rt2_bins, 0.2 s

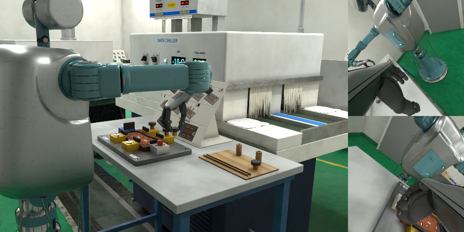R 463 -206 116, 1 0 -100, -91 41 -1, 23, tips 15 27 124, 25 66 125, 6 65 125. L 419 423 152, 0 0 -100, 43 90 0, 64, tips 15 -7 124, 21 -87 126, 4 -86 125. Base. Camera -454 -997 442, 74 64 -23, 66 -75 1

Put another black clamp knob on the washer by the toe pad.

0 113 150 128 128 127 181 232 128 128 128 128 128 128 128 128 128 128 128 128 128 128 128 83 128 128 128 128 128 128 128 128 128 128 128 128
